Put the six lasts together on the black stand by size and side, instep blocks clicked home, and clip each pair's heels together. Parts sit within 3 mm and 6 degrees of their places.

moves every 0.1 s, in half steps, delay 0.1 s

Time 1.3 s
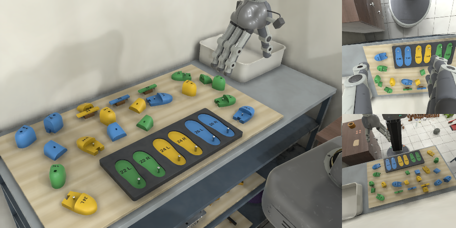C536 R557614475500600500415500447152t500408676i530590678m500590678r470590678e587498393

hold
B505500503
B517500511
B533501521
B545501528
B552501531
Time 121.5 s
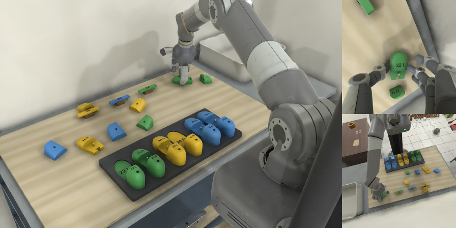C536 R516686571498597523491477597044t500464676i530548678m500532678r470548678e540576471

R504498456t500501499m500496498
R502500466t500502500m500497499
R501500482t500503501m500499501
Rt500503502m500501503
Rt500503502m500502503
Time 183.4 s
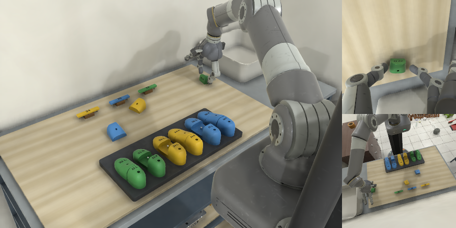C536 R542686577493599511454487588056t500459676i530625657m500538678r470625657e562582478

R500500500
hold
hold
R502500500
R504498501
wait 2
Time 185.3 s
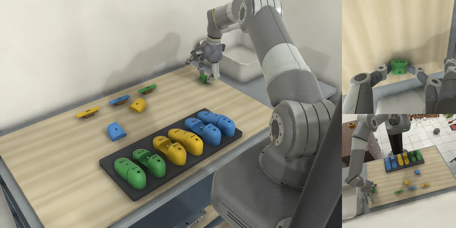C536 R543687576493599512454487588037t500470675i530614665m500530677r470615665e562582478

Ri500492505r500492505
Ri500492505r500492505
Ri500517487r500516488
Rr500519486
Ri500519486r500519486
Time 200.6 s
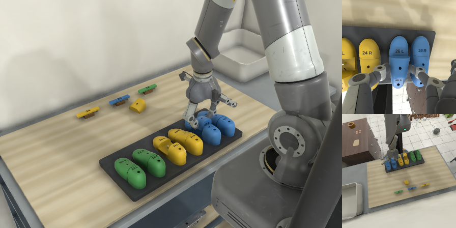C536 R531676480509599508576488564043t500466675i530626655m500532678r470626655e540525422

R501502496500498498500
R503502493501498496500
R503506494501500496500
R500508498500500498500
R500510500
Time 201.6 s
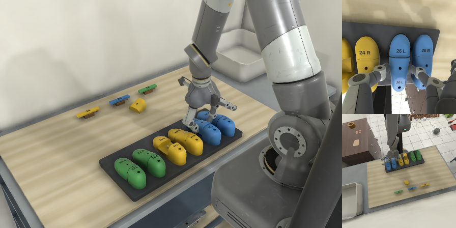C536 R531680478511599508575486564043t500466675i530626655m500532678r470626655e537527423

R500508500
R500510500
R500514500
R500518500
R500522500
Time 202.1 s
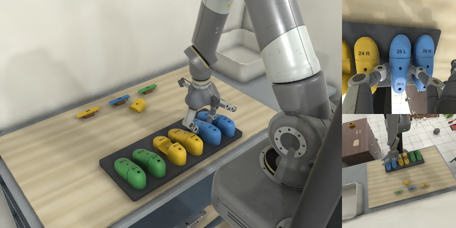C536 R531681478511599509575486564043t500467675i530626655m500533677r470626655e536527424

R500524500
R502528500
R500500502
hold
R502504500
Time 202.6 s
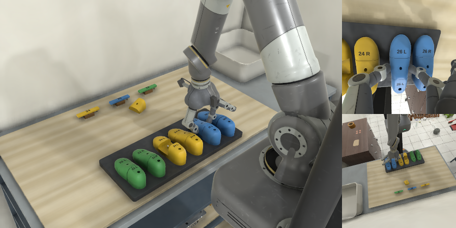C536 R531681479512599509575486565042t500468674i530626655m500533678r470626655e535527424

hold
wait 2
Rt500520494m500467489
Rt500502500m500496500
Rt500499500m500501500
Rt500498500m500502500
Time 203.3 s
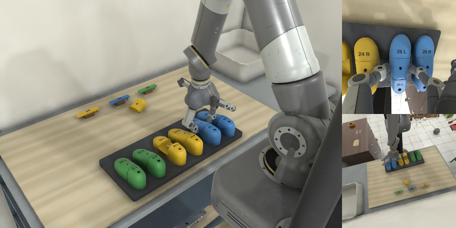C536 R531681479511599509575486565044t500466675i530626655m500534678r470626655e536527424

Rt500498500m500502500
R502502498
hold
Rt500499499
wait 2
R500474500t500497500m500503500
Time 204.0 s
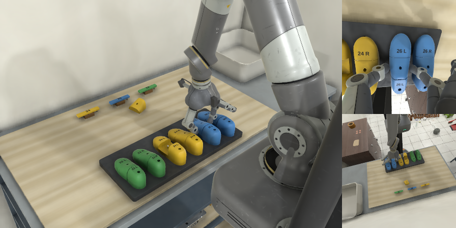C536 R531681479511599508575486564050t500463674i530626655m500537678r470626655e536528424

R496448501500496500500t500496501i500499501r500499501
R477438516500478500500
R453444534500458500500t500497501
R431464550500438500500t500498501i500499501r500499501
R420484558500426500500
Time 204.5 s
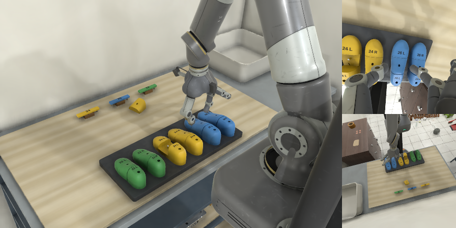C536 R526669482509599510563486576056t500460675i530625656m500539678r470626656e541523418

R413498563500422500500
R412506565502422502500t500499500
R412510565502422502500
R415512563500422502500
R413514563500422502500
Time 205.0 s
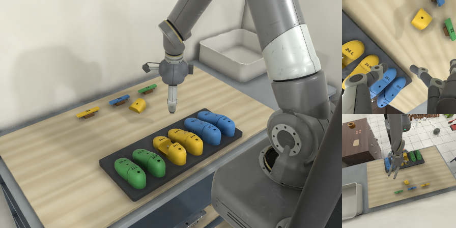C536 R502668499500599514496486599058t500458676i530625657m500539678r470625657e538529430

R412516565502422502500
R417518564502424502500
R422518558500430502500
R436516547500442502500
R455512532502460502500
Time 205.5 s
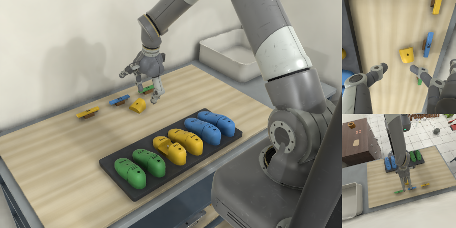C536 R479672515491599510431487572058t500458676i530625657m500539678r470625657e536545448

R479506516502480502500
R495502505
hold
R500500500500500500500
hold
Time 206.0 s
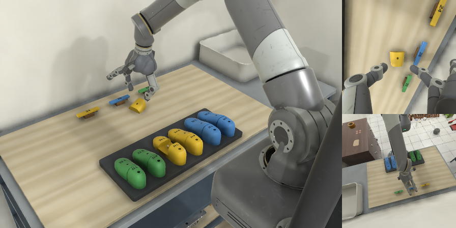C536 R473674520489599508419486557058t500458676i530625657m500540678r470625657e535550453

hold
R500522500
R498542500
R498550500
R500544500
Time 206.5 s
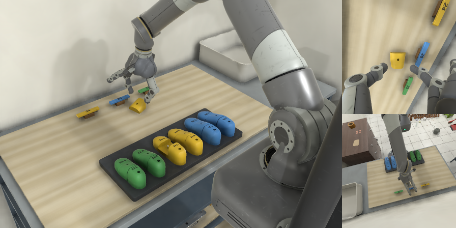C536 R472679520489599508419487557058t500458676i530625657m500540678r470625657e534553455

R500538500
R500530500
R500516500
hold
hold
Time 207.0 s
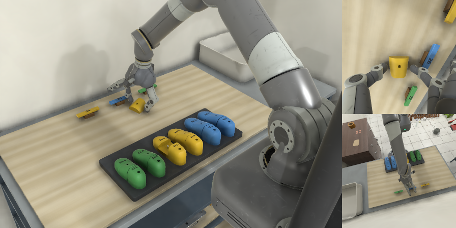C536 R472688520489599508419487557058t500458676i530625657m500540678r470625657e532558457

hold
R502502500t500508500m500492500
R502502500498502500500t500512500m500488500
R502502500m500488500
Rt500511500m500490500
Rt500511497i500497503m500481494r500498502
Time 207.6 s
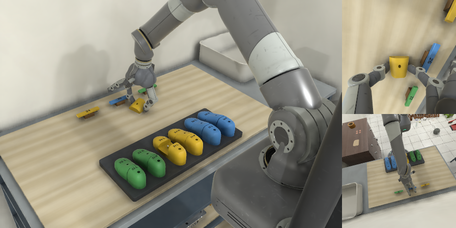C536 R473688520490599507419488558044t500465676i530625657m500532678r470625657e532558458

Rt500524491i500495505m500461483r500495505
Rt500535484i500493506m500447470r500491508
Ri500492506m500448472r500491507
Rt500536484i500492506m500447471r500492506
Rt500535485i500492506m500446471r500492506
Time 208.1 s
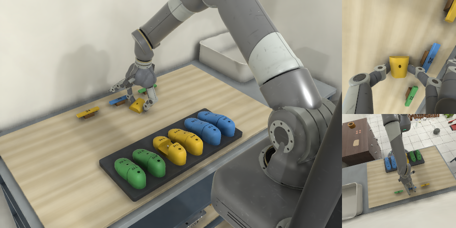C536 R473688520489599507419487558040t500467675i530618663m500531678r470617663e532558458

Ri500492505r500492505
Ri500492505r500492505
Ri500492505
Ri500492505r500493504
Ri500508495r500508494
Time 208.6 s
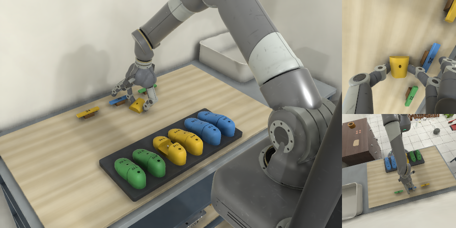C536 R473688520489599507419487558040t500468675i530606670m500531678r470606671e532558458

Ri500519486r500519486
hold
Ri500515488r500515488
hold
hold
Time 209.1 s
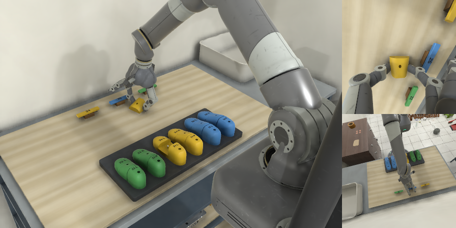C536 R473688520489599507419487558040t500468675i530622659m500531678r470623659e532558458

hold
hold
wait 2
R500476498
R503450493500504500500
R514432468500524500500
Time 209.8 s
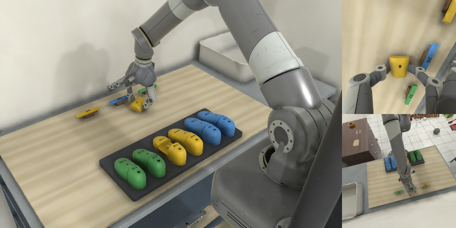C536 R473684520489599507420487558040t500468675i530626655m500531678r470626655e533557457

R526432440500546500500
R534442419500560500500
R538454407498570500500
R541464402498574500500e500434413
R541470402498576500500e502442415
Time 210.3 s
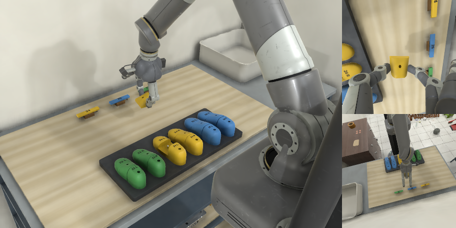C536 R481669501493599512459487590040t500468675i530626655m500531678r470626655e534537439

R541476400498576500500
R541480400498576498500
R541486400498578498500
R541492400498578500500
R541500400496576499500
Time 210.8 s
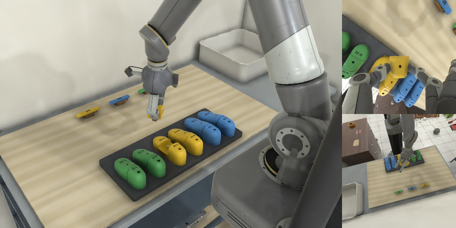C536 R493663473502599513530487594040t500468675i530626655m500531678r470626655e536524415

R541510404496574497500
R533532423498562498500
R523550445498544498500
R511554472498522500500
R503548493
